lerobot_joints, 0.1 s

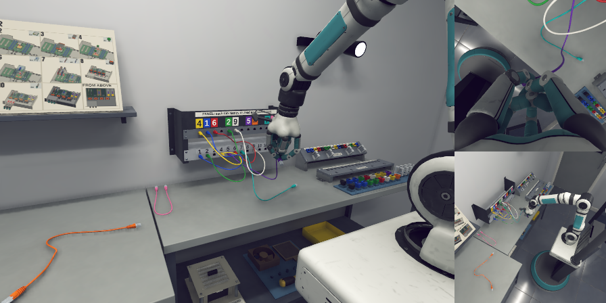R joints 2 4 120 -1 42 99, 541 -19 1079, 24 -2 -97, -17 -99 -2, 5, tips 0 0 141, -14 5 115, 4 13 139, -8 17 141, 20 7 90. Torso joints 703. Base. Camera -78 449 1308, 87 -40 -27, -41 -91 2
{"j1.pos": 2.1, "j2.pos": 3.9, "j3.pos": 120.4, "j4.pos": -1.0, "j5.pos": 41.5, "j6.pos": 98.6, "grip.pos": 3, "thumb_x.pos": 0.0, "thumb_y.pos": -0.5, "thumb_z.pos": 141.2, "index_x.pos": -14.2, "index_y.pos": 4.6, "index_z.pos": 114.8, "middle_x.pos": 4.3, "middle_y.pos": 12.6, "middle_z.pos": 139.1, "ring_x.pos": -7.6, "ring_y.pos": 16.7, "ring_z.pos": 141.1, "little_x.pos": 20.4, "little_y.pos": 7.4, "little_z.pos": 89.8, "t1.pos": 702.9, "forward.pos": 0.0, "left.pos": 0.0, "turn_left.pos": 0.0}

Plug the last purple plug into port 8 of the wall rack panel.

{"j1.pos": 2.0, "j2.pos": 3.9, "j3.pos": 120.4, "j4.pos": -1.0, "j5.pos": 41.5, "j6.pos": 98.4, "grip.pos": 0, "thumb_x.pos": 0.0, "thumb_y.pos": 14.8, "thumb_z.pos": 128.6, "index_x.pos": -18.6, "index_y.pos": 5.9, "index_z.pos": 107.3, "middle_x.pos": -0.5, "middle_y.pos": -1.9, "middle_z.pos": 128.4, "ring_x.pos": -2.2, "ring_y.pos": 3.0, "ring_z.pos": 132.1, "little_x.pos": 19.7, "little_y.pos": 6.6, "little_z.pos": 93.4, "t1.pos": 703.0, "forward.pos": 0.1, "left.pos": 0.1, "turn_left.pos": 0.0}
